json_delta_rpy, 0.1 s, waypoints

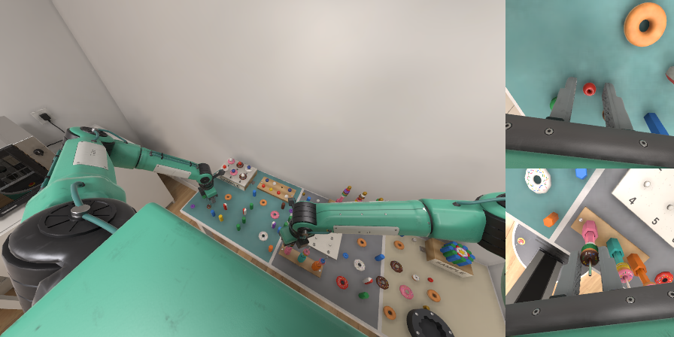R 383 18 136, 0 0 -100, 74 -68 0, 22. L 436 467 13, 1 1 -100, -47 -88 -1, 33. Base. Camera 124 41 790, 58 33 -75, 49 -87 0

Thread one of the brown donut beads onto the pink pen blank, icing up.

{"right": {"position": {"x": 0.6, "y": -0.3, "z": -0.7}, "rotation": {"roll": 0.2, "pitch": 0.2, "yaw": 0.0}, "grip": 0.31}, "left": {"position": {"x": 0.1, "y": 0.0, "z": 0.0}, "rotation": {"roll": -0.6, "pitch": 0.2, "yaw": 0.0}, "grip": 0.09}, "base": {"forward": 0.0, "left": 0.4, "turn_left": 0.0}}
